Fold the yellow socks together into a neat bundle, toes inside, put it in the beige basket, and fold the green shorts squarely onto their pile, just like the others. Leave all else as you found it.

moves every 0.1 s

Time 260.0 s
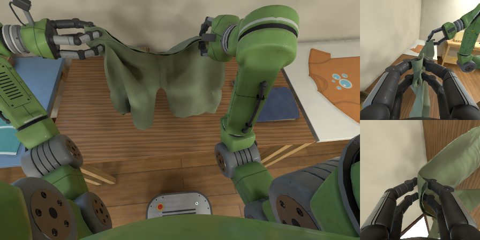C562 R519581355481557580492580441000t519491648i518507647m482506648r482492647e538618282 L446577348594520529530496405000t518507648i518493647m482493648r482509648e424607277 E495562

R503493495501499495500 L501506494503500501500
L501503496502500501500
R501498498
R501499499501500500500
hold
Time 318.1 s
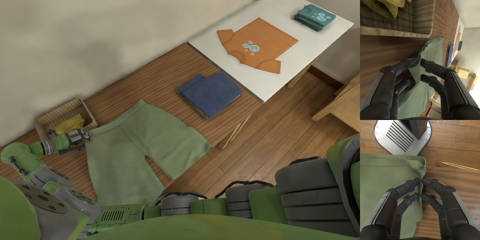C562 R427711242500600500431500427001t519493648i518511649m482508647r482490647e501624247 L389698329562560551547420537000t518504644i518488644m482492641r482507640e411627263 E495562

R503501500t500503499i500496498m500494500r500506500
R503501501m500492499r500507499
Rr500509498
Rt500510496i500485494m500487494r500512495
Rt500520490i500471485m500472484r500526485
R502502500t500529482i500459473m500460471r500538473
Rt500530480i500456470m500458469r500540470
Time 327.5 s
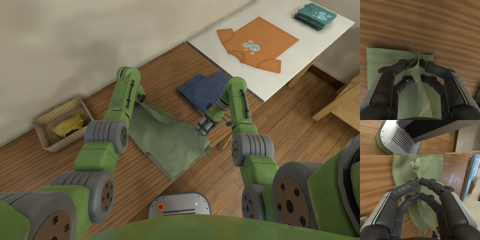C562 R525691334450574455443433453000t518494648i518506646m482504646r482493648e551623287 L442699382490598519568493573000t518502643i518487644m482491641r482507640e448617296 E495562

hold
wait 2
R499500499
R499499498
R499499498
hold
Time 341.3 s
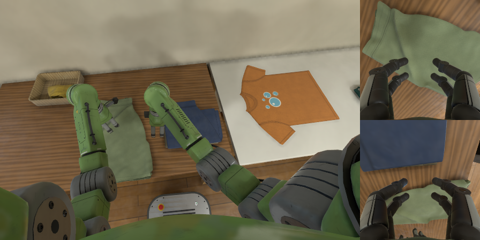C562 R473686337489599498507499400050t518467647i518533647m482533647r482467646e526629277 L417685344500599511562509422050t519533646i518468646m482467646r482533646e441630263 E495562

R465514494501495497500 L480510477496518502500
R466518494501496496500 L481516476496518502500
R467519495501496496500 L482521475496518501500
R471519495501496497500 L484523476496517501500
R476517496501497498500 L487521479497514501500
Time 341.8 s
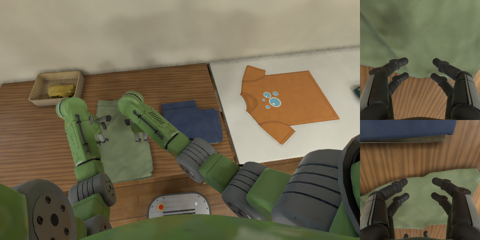C562 R453696334498600499516500401050t518467647i518533647m482533647r482467646e512625282 L406695330501600503530503405050t519533646i518468646m482467646r482533646e440633259 E495562

R483514497501498499500 L491516484497510501500
R489509498500498499500 L495511489498507501500
R496504498 L498505494499504501500
R499501499
hold
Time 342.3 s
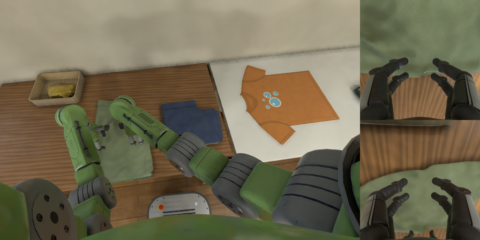C562 R448701333500600499519499402050t518467647i518533647m482533647r482467646e506622285 L403701325500600500518500402050t519533646i518468646m482467646r482533646e440635257 E495562

hold
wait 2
R502499499 L501500500
hold
hold
R502499500
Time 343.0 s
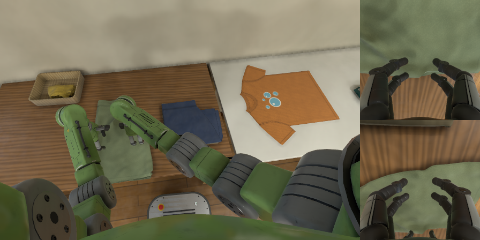C562 R448701333500600500518500402050t518467647i518533647m482533647r482467646e506622285 L403701325500600500518500402050t519533646i518468646m482467646r482533646e440635258 E495562

hold
hold
R500504499 L501503499
R499509498 L501508499
R499512498 L501512499
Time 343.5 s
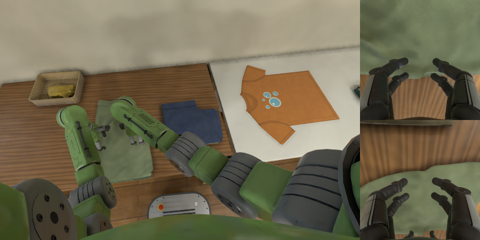C562 R448702334500600499518499402050t518467647i518533647m482533647r482467646e505622285 L403702325500600500518500402050t519533646i518468646m482467646r482533646e440635258 E495562

R498513499 L501513500
R499514499 L501514499
R499513499 L501513499
R499512498 L501512499
R500509498 L501509500
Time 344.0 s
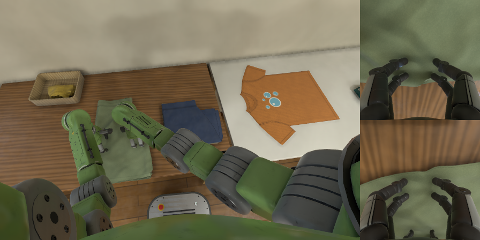C562 R447710333500600499518499402050t518467647i518533647m482533647r482467646e502620287 L403710325500600500518500402050t519533646i518468646m482467646r482533646e440636258 E495562

R501505499 L501506499
R501502499
hold
Lt499500501i500499501m500500501
Rt500503500i500497500m500497500r500502500 Lt499498501i500502501m500502501r500498501
Rt500505500i500495500m500495500r500504500 Lt500496500i500504500m500504500r500496500
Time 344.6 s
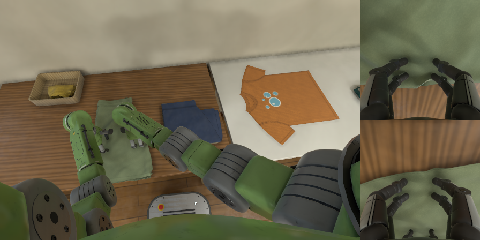C562 R446712333500600499518499402049t518467647i518533646m482533646r482467646e501619288 L402712326500600500518500402049t518533647i518468647m482467647r482533646e439637259 E495562

Lt500495500i500505500m500505500r500495500
Rt500505500i500495500m500495500r500504500 Lt500494500i500505500m500505500r500495500
Rt500505500i500495500m500495500r500504500 Lt500495500i500505500m500505500r500495500
Rt500505500i500495500m500495500r500504500 Lt500495500i500505500m500505500r500495500
Rt500505500i500495500m500495500r500504500 Lt500494500i500505500m500505500r500495500
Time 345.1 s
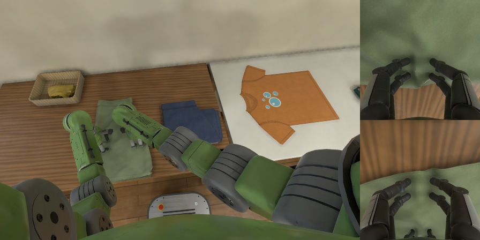C562 R446712333500600499518499402036t518475647i518528647m482527647r482471646e501619288 L402712326500600500518500402037t518526647i518473647m482473647r482527647e440637259 E495562

Rt500505500i500495500m500495500r500504500 Lt500494500i500505500m500505500r500495500
Rt500505500i500495500m500495500r500504500 Lt500494500i500505500m500505500r500495500
Rt500505500i500495500m500495500r500505500 Lt500494500i500506500m500506500r500495500
Rt500505500i500495500m500495500 Lt500494500i500506500m500506500r500495500
Rt500505500i500495500m500494500r500505500 Lt500494500i500506500m500506500r500495500
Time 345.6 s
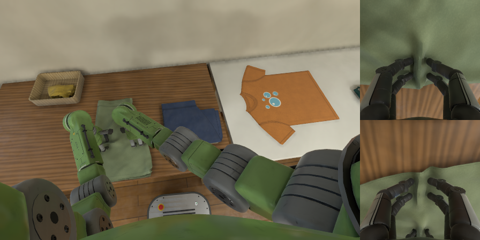C562 R446712333500600499518500402026t518481647i518523647m482524647r482475646e501619288 L402712326500600500518500402026t518519647i518478647m482478647r482523647e439637259 E495562

Rt500505500i500495500m500494500r500505500 Lt500494500i500506500m500506500r500494500
Rt500506500i500495500m500494500r500505500 Lt500493499i500507499m500506499r500494499
R502502500t500506500i500495500m500493500r500505501 Lt500493499i500507499m500507499r500494499
Rt500506499i500494499m500493499r500505500 Lt500493499i500507499m500506499r500494499
Rt500507499i500494500m500497499r500505500 Lt500494500i500507499m500505500r500495500
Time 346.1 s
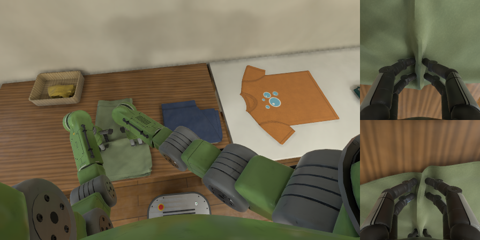C562 R446712334500600500518500402014t518488647i518518647m482520648r482480647e501619289 L402712326500600500518500402013t518511647i518483647m482485647r482516646e439637259 E495562

Rt500507499i500494500r500506499 Lt500494500i500502499m500505500r500495500
Ri500495500r500506499 Lt500499499m500505500r500495500
Rt500501500i500494500r500506500 Lm500507500r500494500
Rt500500499i500493499r500505500 Lr500493499
Ri500492499r500505500 Lt500498499m500504498r500497499
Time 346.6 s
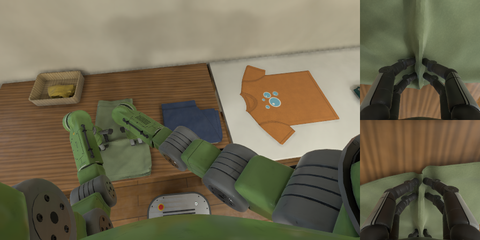C562 R445711334500600500518500402007t518490648i518513648m482518647r482485647e500619289 L402711326500600500518500402011t518510647i518483647m482488649r482514648e439636259 E495562

R503503497500500500500i500492499r500507499 L501503498t500488495i500516494m500518491r500482492
Ri500498499 Lt500478489i500530485m500532481r500469483
Rt500503499i500496498m500498499r500504498 Lt500473484i500538477m500540473r500460474
Rt500513494i500481491m500483493r500517492 Lm500536476r500464476
R502503498t500523488i500467481m500470485r500530483 Lm500535476
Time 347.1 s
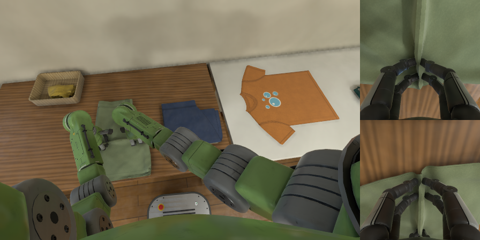C562 R446712334499600500518500402004t518490647i518511647m482515646r482489646e501619288 L402712326500600500518500402001t518505645i518488645m482493645r482510645e439637259 E495562

Rt500528483i500460473m500463478r500537476
Rm500465479
Rr500531480
Rm500467480
Rr500531479
R503499498i500462474 L501498499
R503494498500500500500 L501493499
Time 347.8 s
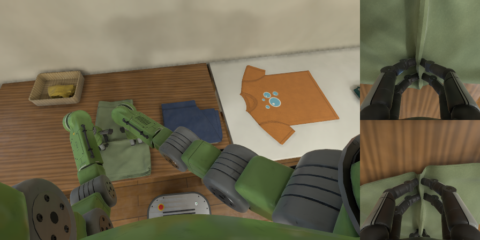C562 R445711334500600500518500402001t518492646i518509646m482512645r482494644e501619288 L402711326500600500518500402001t518505645i518488645m482493645r482510645e440636259 E495562

R503488498 L501487499501500500500
R503482499501500500500 L501481499
R503478499 L501478499501500500500e501500498
R502478499501500500500 L501477499
R502479499 L500478500501500500500
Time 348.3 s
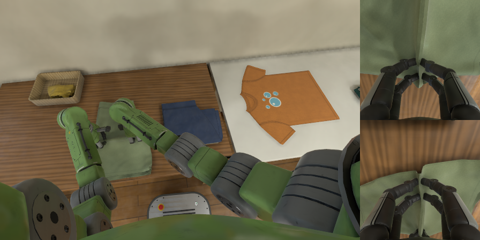C562 R446702333500600502518502402001t518492646i518509646m482512645r482494644e505622285 L403702326500600502518502402001t518505645i518488645m482493645r482510645e441636257 E495562

R501479500501500500500 L500479500
R501479500 L499479499
R502479500 L499478500501500500500
R502481500501500500500 L500481499
R502485499 L501484499
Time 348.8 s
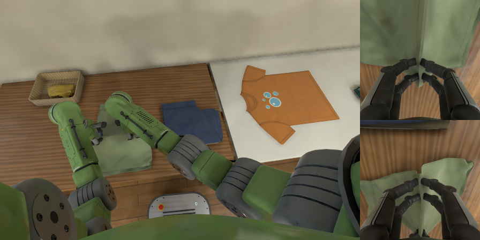C562 R446692334499600503518503402001t518492646i518509646m482512645r482494644e507621283 L403692326500600503518503402001t518505645i518488645m482493645r482510645e441634256 E495562

R502491499 L500490499
hold
hold
hold
hold
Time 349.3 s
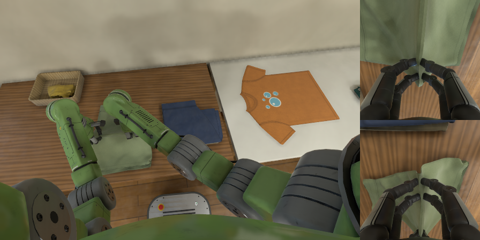C562 R446689334500600504518504402001t518492646i518509646m482512645r482494644e507621283 L403690326500600503518503402001t518505645i518488645m482493645r482510645e441633256 E495562

R502495498 L500494499501500501500
R502490498501500501500 L500489499502500501500
R501484499503500501500 L501483499503500501500
R501479500504500501500 L501478499504500501500
R501475500504500501500e502501496 L500475499504500501500
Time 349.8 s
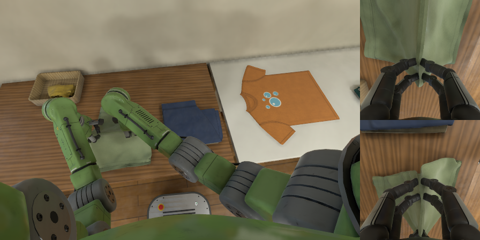C562 R446684334498600507518507402001t518492646i518509646m482512645r482494644e508621281 L403683326499600507518507402001t518505645i518488645m482493645r482510645e442632255 E495562

R501474500504500501500e501501496 L500473500504500501500
R501473500504500500500 L500472500504500501500
R501473501505500500500 L500472501505500501500
R501474501505500501500 L501473501505500501500
R501473501504500501500 L501472501504500501500
